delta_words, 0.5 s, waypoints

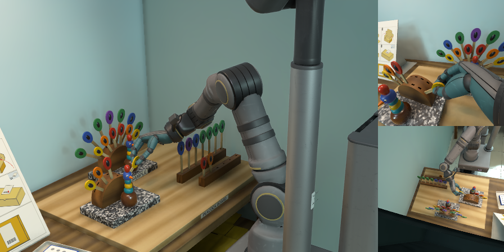R -158 593 1322, -48 66 -58, -77 0 64, 3, tips 13 33 105, 18 48 104, 3 49 104. Base. Camera 717, -1 35 94, 100 2 0

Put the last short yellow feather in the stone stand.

R left 1 down 1 near 1 open 4t500498500i500502500m500502500 B500500500
